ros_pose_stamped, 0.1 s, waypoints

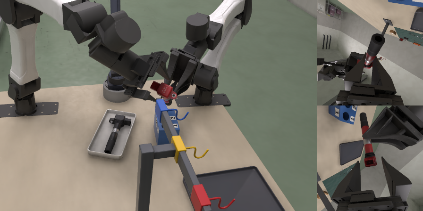R 326 71 241, 9 82 -57, -54 52 67, 60. L 286 104 187, 78 -59 -20, 56 81 -19, 21. Camera 980 -92 685, -78 20 -59, 19 98 7
right_pose: {position: {x: 0.3262, y: 0.0710, z: 0.2405}, orientation: {x: -0.230, y: 0.855, z: 0.434, w: 0.167}}
right_gripper: {position: 0.0601}
left_pose: {position: {x: 0.2857, y: 0.1041, z: 0.1867}, orientation: {x: 0.173, y: 0.754, z: -0.256, w: 0.579}}
left_gripper: {position: 0.0212}

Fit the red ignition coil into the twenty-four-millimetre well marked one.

right_pose: {position: {x: 0.3272, y: 0.0842, z: 0.2336}, orientation: {x: -0.231, y: 0.855, z: 0.434, w: 0.166}}
left_pose: {position: {x: 0.2857, y: 0.1041, z: 0.1866}, orientation: {x: 0.172, y: 0.755, z: -0.255, w: 0.579}}
left_gripper: {position: 0.0116}
